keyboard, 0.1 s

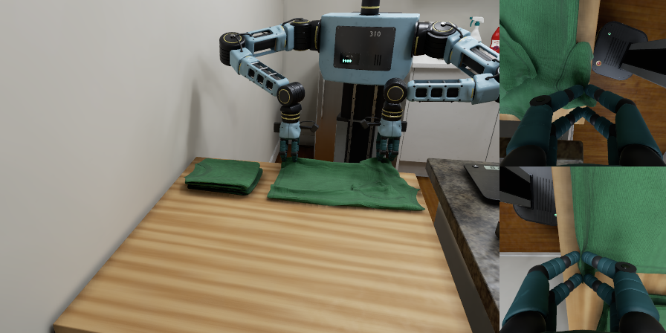R 125 534 1197, 1 100 2, -21 2 -98, 0, tips 19 -10 129, 19 6 128, -19 8 128, -19 -8 129. L 434 519 1157, 0 100 2, 14 -2 99, 0, tips 19 10 130, 19 -6 129, -19 -5 128, -19 5 128. Base. Camera 1425, -1 43 90, 100 2 0

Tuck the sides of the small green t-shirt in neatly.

R> a2 r3 s5 x1 L> a1 r5 s6 e1
